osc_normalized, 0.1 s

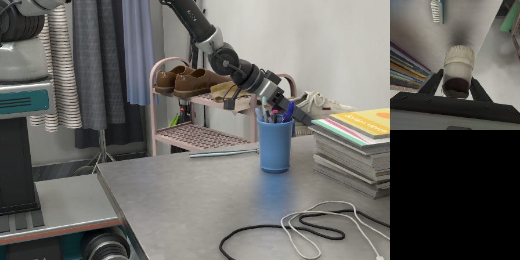R 697 -275 815, 78 -11 -62, 13 99 0, 73. Camera -31 -1560 1212, 30 91 -28, 95 -32 -3

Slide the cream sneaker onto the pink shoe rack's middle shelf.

[0.000, 0.000, 0.000, 0.000, 0.000, 0.000, -0.01]
